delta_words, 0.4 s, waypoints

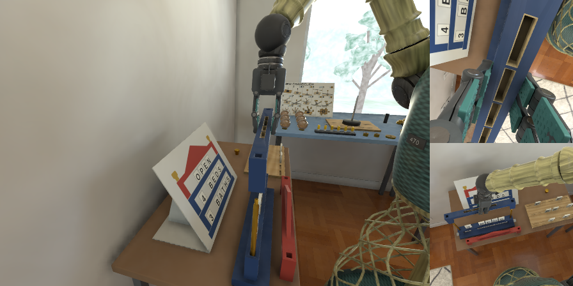R 133 177 529, -5 98 -18, 96 -1 -28, 32. Camera 515, -1 39 92, 100 2 0

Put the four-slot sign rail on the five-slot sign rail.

R right 1 down 15 near 1 tipaway 0 close 31
